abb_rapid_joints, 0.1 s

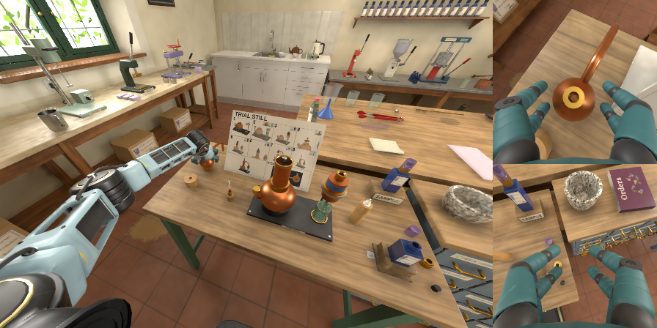R joints 73 106 -69 113 -101 62 -59, 449 -538 228, 54 -19 -82, -34 -94 0, 39, tips 19 -28 131, 19 28 131, -19 28 131, -19 -28 131. L joints 65 43 -68 64 -135 62 -39, 686 386 73, 52 24 -82, 42 -91 0, 78, tips 19 47 131, 19 -47 131, -19 -47 131, -19 48 131. Torso joints 679. Base. Head 16 41. Camera 134 22 587, 72 21 -66, 27 -96 0
T_ROB_R: MoveAbsJ [73.4,106.4,-68.8,112.8,-101.1,62.2,-58.8], vmax, fine, tool0;
T_ROB_R: g_MoveTo 39.3;
T_ROB_R: Set_thumb [18.6,-27.8,131.1];
T_ROB_R: Set_index [18.6,27.6,131.0];
T_ROB_R: Set_middle [-18.6,27.8,131.4];
T_ROB_R: Set_ring [-18.6,-27.6,131.2];
T_ROB_L: MoveAbsJ [65.4,42.6,-68.4,63.6,-134.5,61.6,-39.1], vmax, fine, tool0;
T_ROB_L: g_MoveTo 77.8;
T_ROB_L: Set_thumb [18.6,47.0,131.3];
T_ROB_L: Set_index [18.6,-47.0,131.2];
T_ROB_L: Set_middle [-18.6,-47.1,131.1];
T_ROB_L: Set_ring [-18.6,48.0,131.3];
Set_torso [678.7];
Set_base [0.0,0.0,0.0];
Set_head [15.9,41.1];

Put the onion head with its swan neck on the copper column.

T_ROB_R: g_MoveTo 39.5;
T_ROB_R: Set_thumb [18.7,-27.9,131.1];
T_ROB_R: Set_index [18.6,27.7,131.0];
T_ROB_R: Set_middle [-18.6,28.0,131.4];
T_ROB_R: Set_ring [-18.6,-27.8,131.2];
T_ROB_L: MoveAbsJ [63.8,41.8,-68.9,62.1,-135.4,59.1,-38.4], vmax, fine, tool0;
T_ROB_L: g_MoveTo 71.0;
T_ROB_L: Set_thumb [18.6,43.0,131.3];
T_ROB_L: Set_index [18.6,-42.0,131.2];
T_ROB_L: Set_middle [-18.6,-42.1,131.1];
T_ROB_L: Set_ring [-18.6,44.0,131.3];
Set_base [0.0,-0.1,0.0];
Set_head [15.8,41.1];
